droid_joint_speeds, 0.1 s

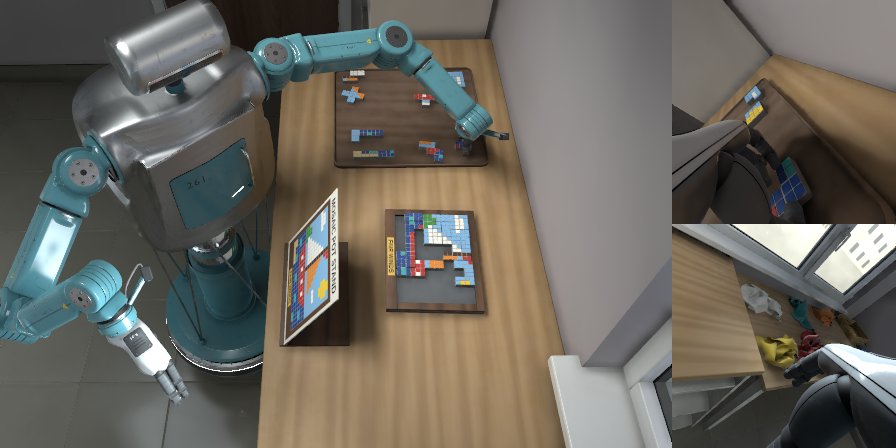R joints 47 56 -13 124 56 -101 36, 474 -329 230, 0 0 -100, 100 0 0, 96, tips 15 -12 123, 21 106 124, 4 106 125. L joints 75 76 -94 68 68 -89 137, 333 673 9, 0 0 -100, 76 -65 0, 25, tips 16 -19 107, 17 -74 107, 6 -44 71. Torso joints 290. Base. Camera 1015 -354 1299, -45 36 -82, 65 76 -2

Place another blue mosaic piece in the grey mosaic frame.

[-0.01, 0.01, 0.01, 0.01, 0.00, 0.00, 0.00, 0.00, 0.000, 0.000, 0.000, 0.000, 0.000, 0.000, 0.000, 0.000, 0.000, 0.20, 0.21, 0.14, 0.31, -0.11, -0.33, -0.07, 0.90, 0.000, 0.000, 0.000, 0.000, 0.000, 0.000, 0.000, 0.000, 0.000, 0.000, 0.000, 0.000, 0.00]
